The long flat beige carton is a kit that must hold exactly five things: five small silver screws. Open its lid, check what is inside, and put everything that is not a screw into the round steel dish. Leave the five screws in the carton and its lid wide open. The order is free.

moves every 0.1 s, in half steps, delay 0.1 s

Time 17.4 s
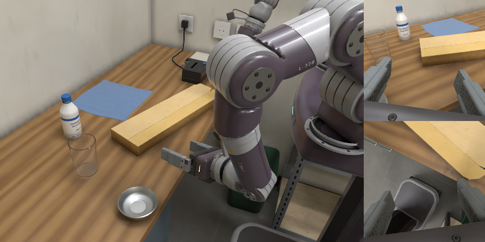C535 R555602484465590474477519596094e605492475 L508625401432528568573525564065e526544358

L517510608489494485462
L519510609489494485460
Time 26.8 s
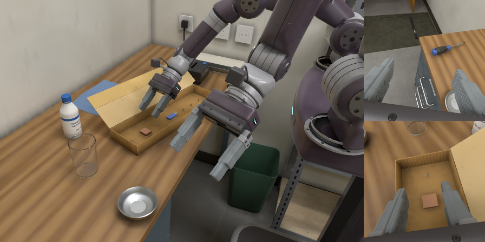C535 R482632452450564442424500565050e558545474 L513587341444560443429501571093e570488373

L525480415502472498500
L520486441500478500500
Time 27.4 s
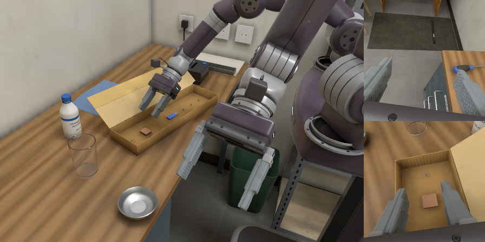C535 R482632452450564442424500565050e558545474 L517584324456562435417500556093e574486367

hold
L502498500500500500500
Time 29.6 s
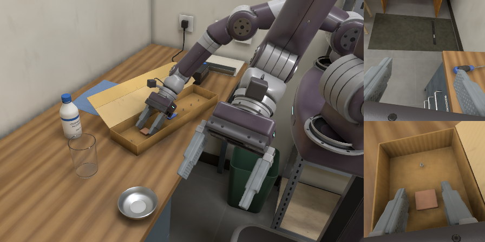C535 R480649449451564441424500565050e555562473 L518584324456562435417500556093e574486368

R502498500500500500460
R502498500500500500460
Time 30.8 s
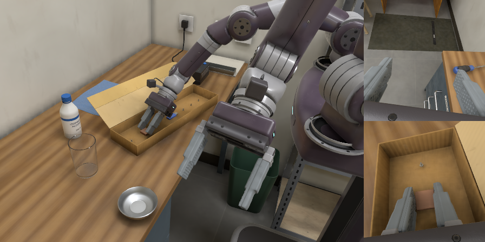C535 R480649449451565441424500565029e554562473 L518584324456562435417500556093e574486368

R502458498
R503444495
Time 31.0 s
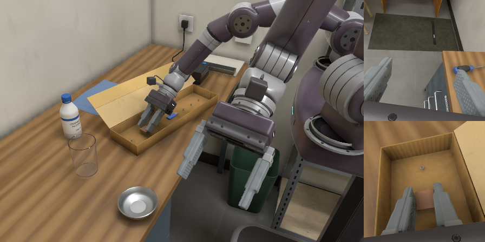C535 R479644449451564442424500565029e555557473 L518584324456562435417500556093e574486368

R506442481
R509452461500498502500
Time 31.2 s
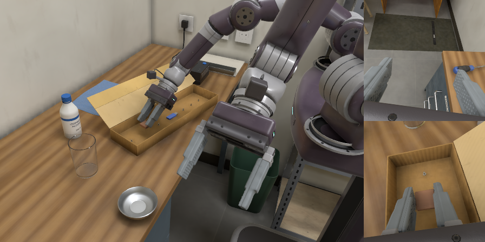C535 R480639448450564442424500565029e555554472 L518584324456562435417500556093e574486368

R511468433
R514482409
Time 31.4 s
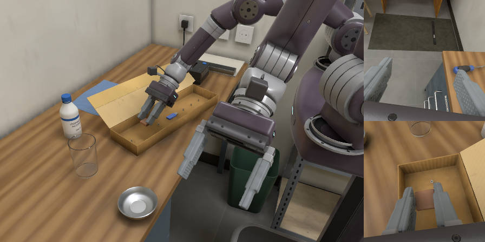C535 R481635443450564442424499564029e556549470 L518584324456562435417500556093e574486368

R516488401498498500500
R519490400
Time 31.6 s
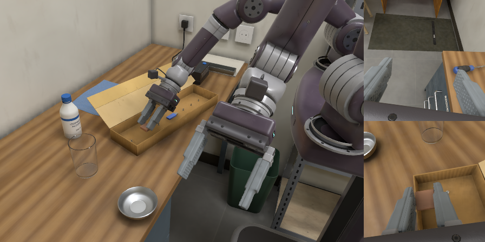C535 R482634432451564441423500564029e556546464 L518584324456562435417500556093e574486368

R519490400498498502500
R519490400
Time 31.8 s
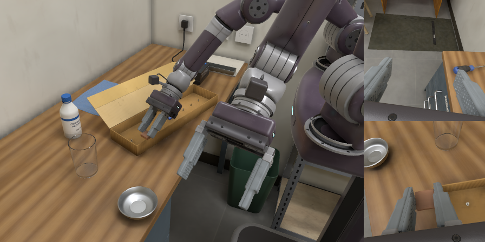C535 R483633421451564441423500564029e557544458 L518584324456562435417500556093e574486368

R516488401
R516488401
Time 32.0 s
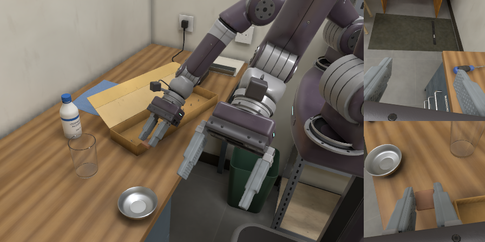C535 R485632407451563440423500564029e559543448 L518584324456562435417500556093e574486368

R518490402498500502500
R518490404
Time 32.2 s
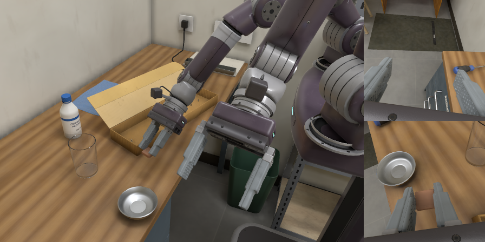C535 R487631399451563440423500564029e560543445 L518584324456562435417500556093e574486368

R515488415
R513490431500498502500
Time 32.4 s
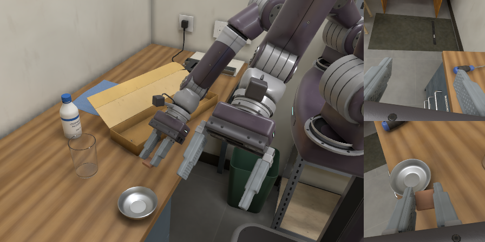C535 R488630388450562440423500564029e561543438 L518584324456562435417500556093e574486368

R509492451
R507496471
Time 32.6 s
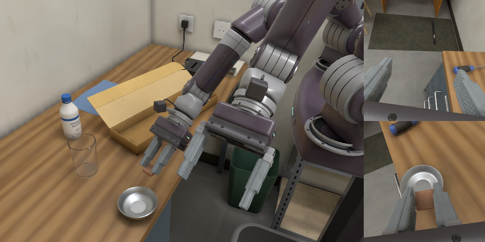C535 R489629381450562439422500563029e563544434 L518584324456562435417500556093e574486368

R505496489
hold
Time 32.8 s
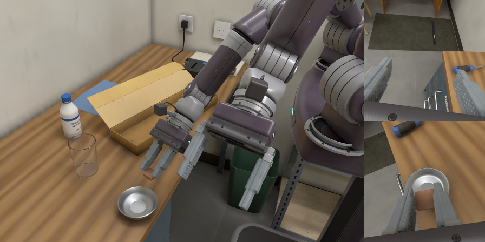C535 R490629379450562439422500563029e563544432 L518584324456562435417500556093e574486368

R502498500
hold
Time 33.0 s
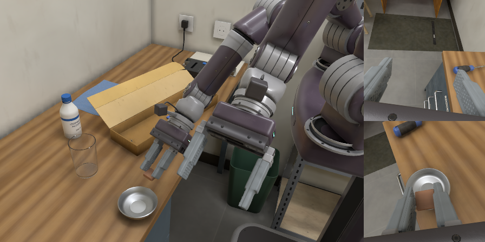C535 R490629379450562439422500563029e563544432 L518584324456562435417500556093e574486368

R500500500
R495506493500500498500
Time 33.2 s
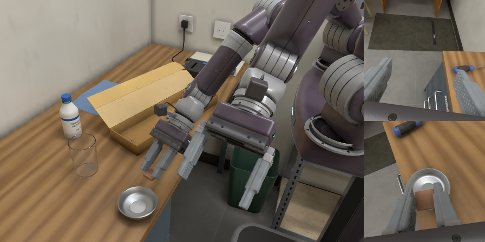C535 R489629378450562439422500563029e563544432 L518584324456562435417500556093e574486368

R489516485503500497500
R476532470507500495500
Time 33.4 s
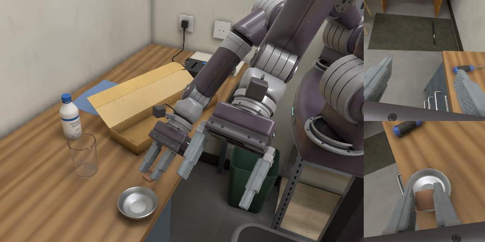C535 R489630377451563439422500563029e563545431 L518584324456562435417500556093e574486368

R466546460510500494500
R466550461510502494500
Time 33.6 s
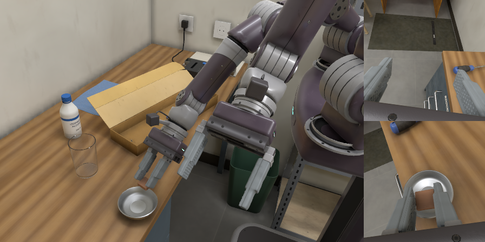C535 R485635373453566441422500562029e560548429 L518584324456562435417500556093e574486368

R474548470
R484540480502502500500
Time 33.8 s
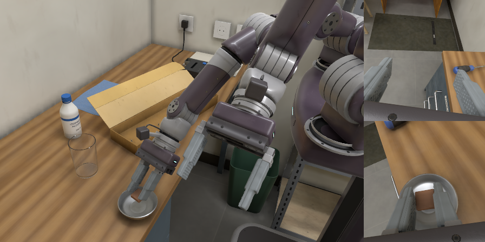C535 R482641369455569444422500563029e557555425 L517584324456562435417500556093e574486368

R492532490
R497520495
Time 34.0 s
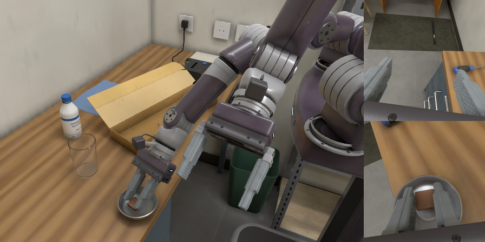C535 R480645367455570444422500563029e556561423 L518584324456562435417500556093e574486368

R498512498500500500510
hold
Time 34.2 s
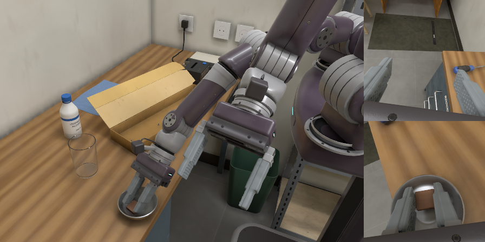C535 R480647367455570444423500563029e556565423 L518584324456562435417500556093e574486368

hold
hold
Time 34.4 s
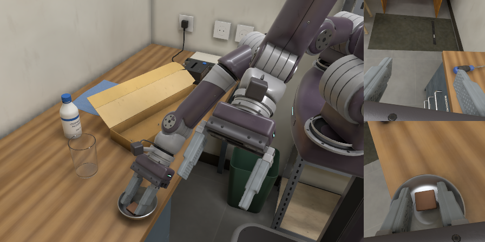C535 R480648367455570444423500563039e556566423 L518584324456562435417500556093e574486368

R502498500
hold
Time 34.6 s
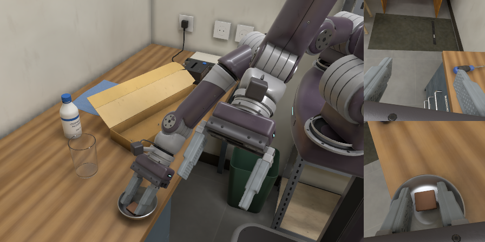C535 R480648367455570444423500563039e556566423 L518584324456562435417500556093e574486368

hold
hold
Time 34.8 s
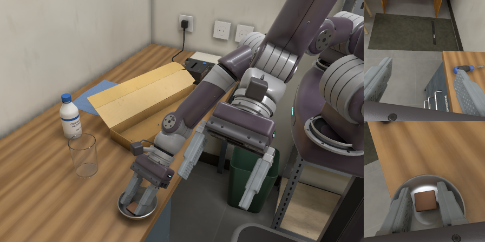C535 R480648367455570444423500563039e556566423 L518584324456562435417500556093e574486368

hold
hold
